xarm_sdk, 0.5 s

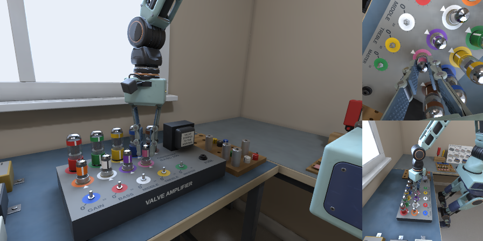R 473 166 102, -1 1 -100, 62 79 0, 19. Base. Camera 51 382 297, 76 -60 -24, -61 -79 5
arm.set_servo_cartesian([473.2, 165.7, 102.0, 179.8, -0.6, 141.9])
arm.set_gripper_position(119)
base.move(0.0, 0.0, 0.0)

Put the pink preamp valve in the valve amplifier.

arm.set_servo_cartesian([473.1, 165.9, 85.6, 179.8, -0.6, 141.9])
arm.set_gripper_position(52)
base.move(0.1, -0.1, 0.0)
